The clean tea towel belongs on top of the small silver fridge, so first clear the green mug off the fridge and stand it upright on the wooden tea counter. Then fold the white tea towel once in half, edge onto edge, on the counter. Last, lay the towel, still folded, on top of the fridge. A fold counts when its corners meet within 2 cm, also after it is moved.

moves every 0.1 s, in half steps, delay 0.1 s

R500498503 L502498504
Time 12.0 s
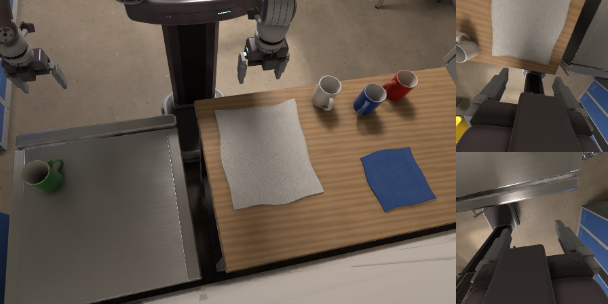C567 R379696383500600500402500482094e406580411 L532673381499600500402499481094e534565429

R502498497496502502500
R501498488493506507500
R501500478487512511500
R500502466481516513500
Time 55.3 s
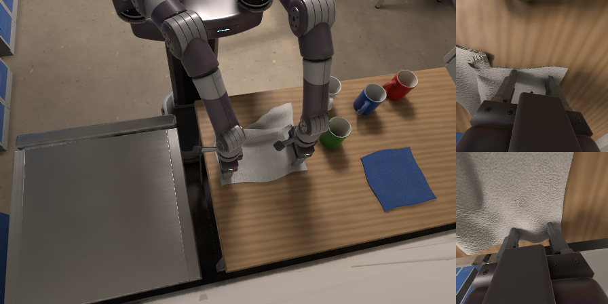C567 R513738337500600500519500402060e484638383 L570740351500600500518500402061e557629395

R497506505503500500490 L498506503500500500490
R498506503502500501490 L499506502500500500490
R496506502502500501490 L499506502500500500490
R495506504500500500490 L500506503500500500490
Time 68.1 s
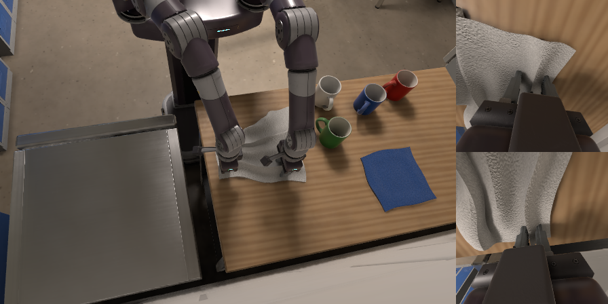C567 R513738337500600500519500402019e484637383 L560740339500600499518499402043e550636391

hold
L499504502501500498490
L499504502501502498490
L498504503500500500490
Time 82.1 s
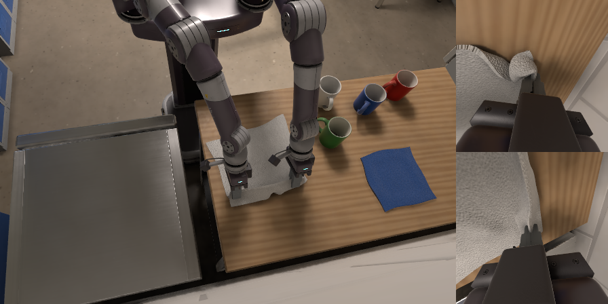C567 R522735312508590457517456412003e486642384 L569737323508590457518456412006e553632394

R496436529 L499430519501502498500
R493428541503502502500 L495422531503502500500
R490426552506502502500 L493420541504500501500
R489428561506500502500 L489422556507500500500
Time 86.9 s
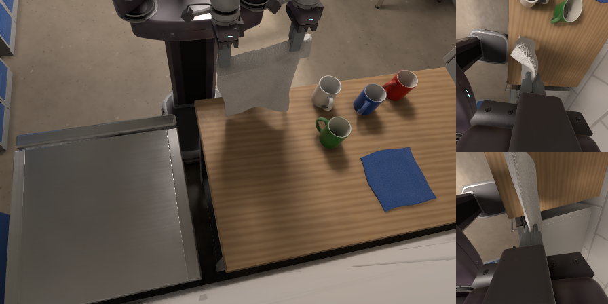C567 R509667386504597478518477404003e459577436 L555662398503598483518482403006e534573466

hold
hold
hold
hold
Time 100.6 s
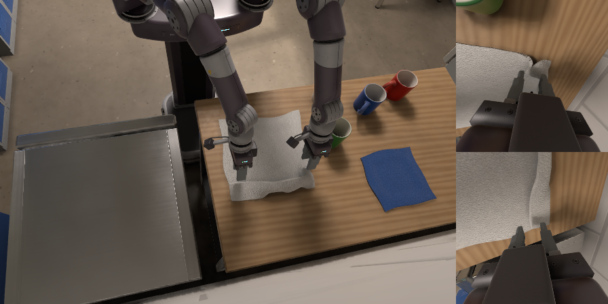C567 R524724325509593464517463409025e486626390 L579726335506595468518467407022e560620399

R498500462467500494489 L507498456467500494489
R496498460467500494500 L510498455467500494500
R495500462466500496495 L510498458470500494497
R496512465469500495500 L506516470476500495500
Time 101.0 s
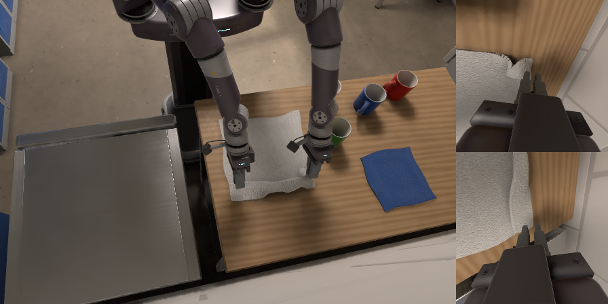C567 R523724316512581443515441420007e485633392 L582726325510585448516447417006e559628402

R495524472473500496500e493566510 L503534482485500497500e496548517
R496538485484500498500 L499542492491500499500
R498546496 L500542497
R497538500 L499530502
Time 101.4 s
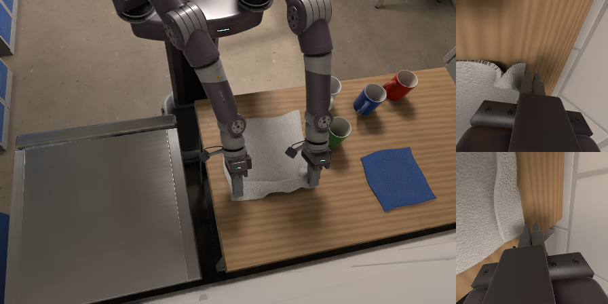C567 R523729311514572432514430430007e484642393 L582733322512580441515439422006e559637403

R498524503 L497518505
R497516505 L498510503
R497514505 L498510503
L498508503
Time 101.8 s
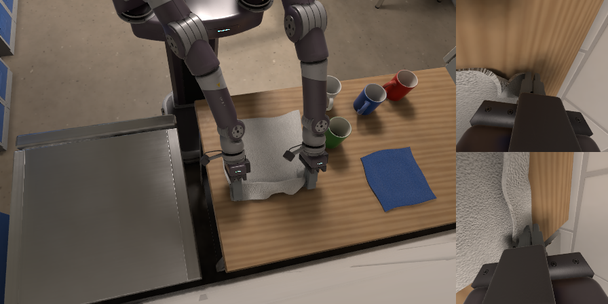C567 R523735311514571431514429431006e484649393 L582739322512579440515439423005e559644404

hold
R496512502
hold
L498506499
R497508498 L501506491
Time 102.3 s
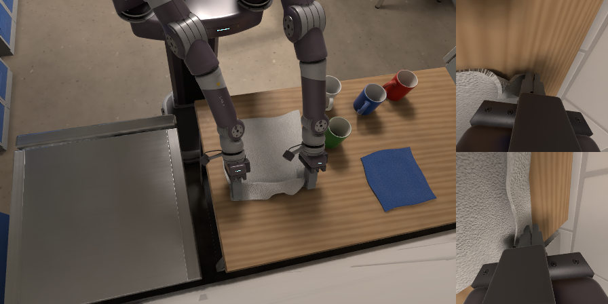C567 R523735311514570430514429431006e484650393 L582739322512579439515438423005e559644404

R498504489 L504504481
R500504476 L508504471
R502504467500502500500 L510504465
R501504464 L510504465
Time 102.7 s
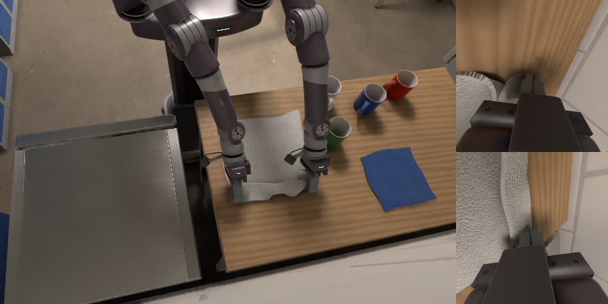C567 R523735308514571431514429431007e484650391 L584739318512579440515438423005e560644400

R501502464500500500500 L509504467
R503504465 L510504465
R503504465 L509504467
R502502467 L508504471
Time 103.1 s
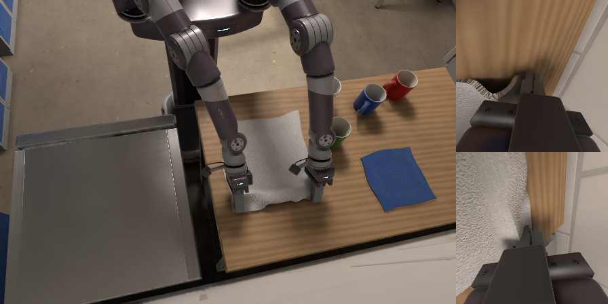C567 R524735300513571430513429431007e485653386 L586739310512579440515438423005e562645393

R501504471 L507506476501500498500
R500504483 L505506486
hold
hold
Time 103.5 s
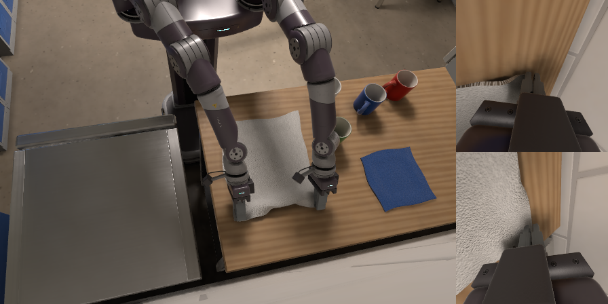C567 R525735294513571430513429431007e486657383 L588739305512579439515438423005e563650391

hold
hold
R493504495 L506506502
R490502493 L512506501
R489502492 L514506500
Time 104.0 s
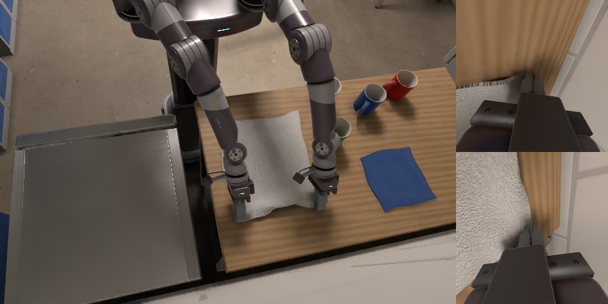C567 R525735293513570430513429431007e485657383 L589739304512578439515438423005e563651392

R490500493 L513502502
R492486497 L508492506
R495468504500500500503 L501476508503500500503
R496450517503500500500 L496458512
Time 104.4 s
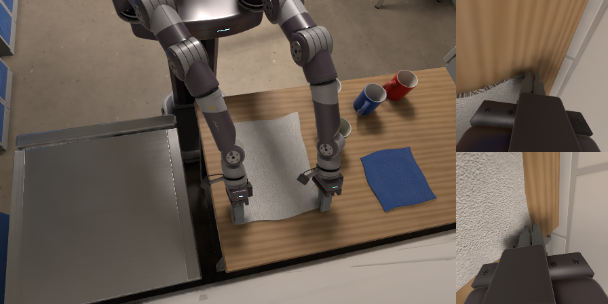C567 R524734292513571431513429431007e485654382 L591738304512579440515439423006e564650392

R494448530510500500509 L491448520504500501510
R494464543520500499500 L485460538513500502500
R495484555528498498510 L479476554522500503510
R498496562531498498500 L476488561525498506500
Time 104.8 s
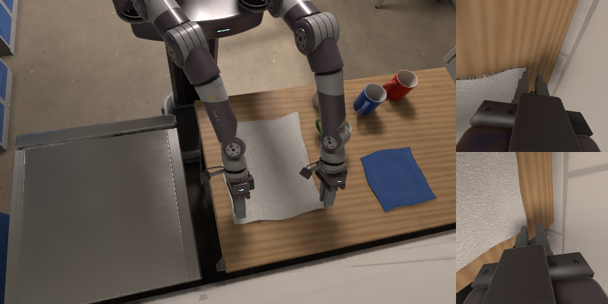C567 R524725297514576436513435426019e485642382 L590730308511582443515442420017e564640393

R498496562533498499509 L475494566528498505510
R498496565532498500500 L474494567528500505500
R498496565532498500510 L475494566528500505510
R498494565534498500500 L475494566530500506500
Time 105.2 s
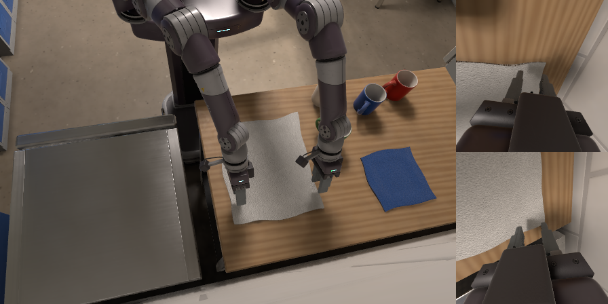C567 R524725310515588455514453413038e484633384 L585728321508591460517459410037e562629395

R499494563534496500509 L474494565530500506510
R499496563533496502500 L474494565528500505500
R499494563533498502509 L474492565528500505510
R499492563533498502500 L475492563528500505500
